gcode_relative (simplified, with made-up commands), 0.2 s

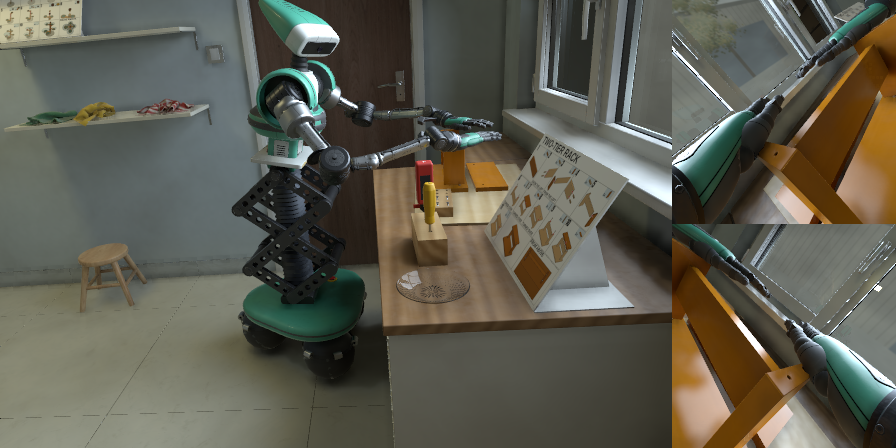R 676 -116 850, 41 35 -84, 65 53 54, 29, tips 53 105 74, 27 143 97, 4 154 102, -18 145 97, -40 123 85. L 675 102 853, 42 -36 -83, -63 55 -56, 29, tips 54 -104 74, 27 -143 96, 4 -153 102, -17 -145 97, -40 -123 85. Base. Camera 501 -1820 1291, -18 92 -36, 98 16 -9

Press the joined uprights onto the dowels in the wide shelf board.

T1 G91 G1 X0.2 Y-0.3 Z-6.0 A0.0 B0.0 C0.0 S30.6
T1 M100 (thumb) 1.3 -1.3 -0.3
T2 G91 G1 X0.2 Y-0.4 Z-7.3 A0.0 B0.0 C0.0 S29.7
